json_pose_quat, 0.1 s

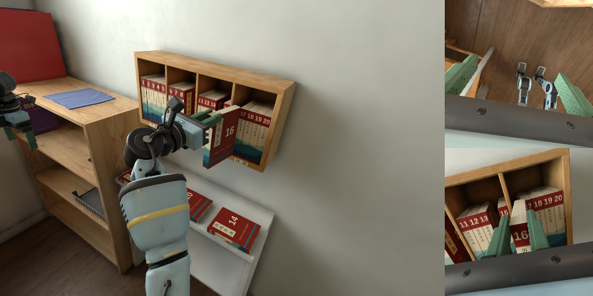R 613 -439 465, 94 -31 10, -32 -95 -1, 23. L 505 248 222, 0 0 -100, 0 -100 0, 110. Base. Camera 128 -628 685, 82 25 -52, 36 -93 12
{"right": {"position": [0.613, -0.439, 0.465], "rotation": [0.116, 0.660, -0.110, 0.734], "gripper": 0.023}, "left": {"position": [0.505, 0.248, 0.222], "rotation": [0.000, -1.000, 0.000, 0.000], "gripper": 0.110}, "base": [0.000, 0.000, 0.000]}

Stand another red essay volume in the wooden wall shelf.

{"right": {"position": [0.619, -0.435, 0.467], "rotation": [0.118, 0.657, -0.109, 0.737], "gripper": 0.000}, "left": {"position": [0.505, 0.249, 0.222]}}
